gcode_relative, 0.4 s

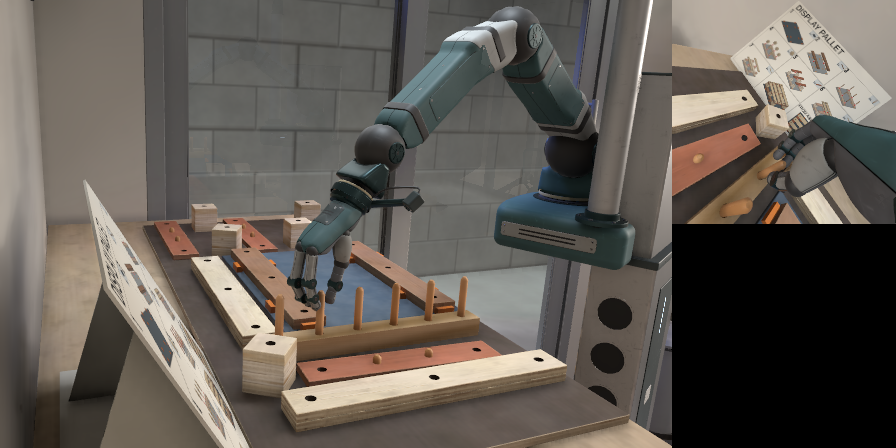R 175 677 98, 0 0 -100, 19 98 0, 16, tips 15 32 124, 24 63 125, 7 63 126. Base. Camera -357 1334 414, 60 -77 -24, -78 -62 5

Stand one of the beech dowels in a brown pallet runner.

G91 G1 X0.0 Y0.0 Z0.0 A0.0 B0.0 C0.0 S2.5
M100 (thumb) 0.2 5.5 0.1
M100 (index) 0.1 -7.3 0.1
M100 (middle) 0.0 -8.0 0.1
